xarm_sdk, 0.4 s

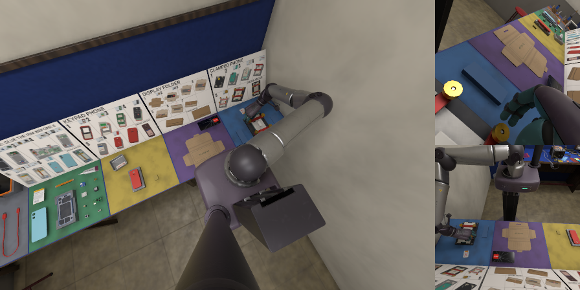R 391 -278 61, 0 3 -100, -18 98 3, 33, tips 14 23 124, 23 71 125, 6 70 125, -10 42 58, -22 41 53. Base. Camera -6 129 932, 33 -14 -93, -39 -92 0
arm.set_servo_cartesian([391.0, -278.1, 60.7, 178.3, 0.1, -169.6])
arm.set_gripper_position(291)
arm.move_thumb(14.4, 22.9, 123.8)
arm.move_index(23.2, 71.0, 125.4)
arm.move_middle(5.7, 70.5, 125.2)
arm.move_ring(-9.9, 41.9, 57.9)
arm.move_little(-22.0, 40.5, 52.7)
base.move(0.0, 0.0, 0.0)

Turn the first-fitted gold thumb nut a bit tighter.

arm.set_servo_cartesian([372.2, -264.2, 125.5, 178.3, 0.0, -169.7])
arm.set_gripper_position(398)
arm.move_thumb(14.5, 16.7, 123.8)
arm.move_index(23.2, 77.4, 125.2)
arm.move_middle(5.7, 77.0, 125.2)
arm.move_ring(-9.9, 40.5, 62.6)
arm.move_little(-21.0, 39.3, 56.4)
base.move(-0.2, -0.1, 0.0)
